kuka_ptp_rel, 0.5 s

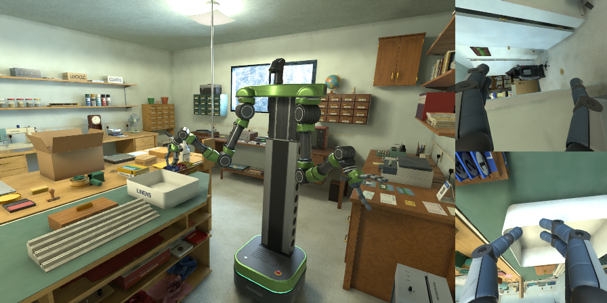R joints 42 17 114 -15 -92 -133, 478 -567 139, 33 5 -94, -4 100 4, 27, tips 0 -23 145, 12 22 147, -12 22 146. L joints 56 0 133 0 -101 0, 368 637 196, 55 78 -31, -18 -25 -95, 126, tips 0 75 145, 12 -74 147, -12 -74 147. Torso joints 612. Base. Camera 1508 704 587, -78 -59 -22, -60 80 1

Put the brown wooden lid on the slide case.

R: PTP_REL {A1 -10.33, A2 8.37, A3 -13.71, A4 -5.96, A5 4.10, A6 10.57}
L: PTP_REL {A1 0.06, A2 -0.02, A3 0.03, A4 0.05, A5 -0.01, A6 -0.03}
